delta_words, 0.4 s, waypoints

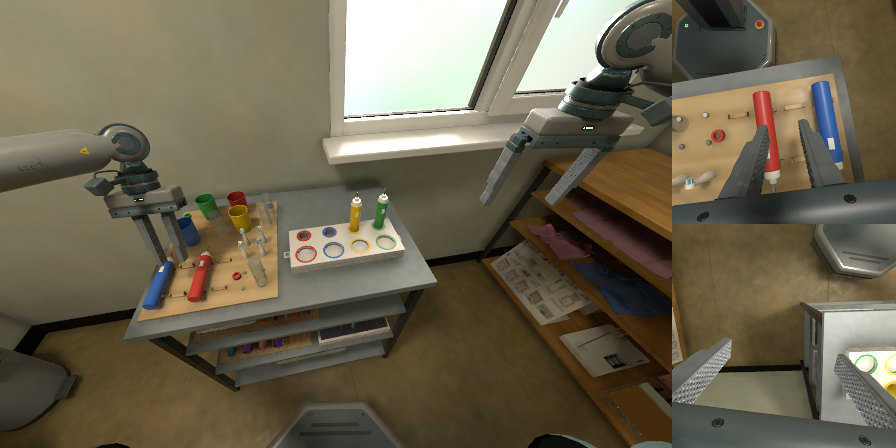R 380 284 367, 0 100 0, -100 0 -1, 128. L -395 435 329, 8 93 -36, -98 1 -18, 37. Base. Camera 1323, 0 70 71, 100 0 0

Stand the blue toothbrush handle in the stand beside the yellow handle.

R right 0 L left 65 down 36 near 15 tipnear 13 tipright 1 B500500500
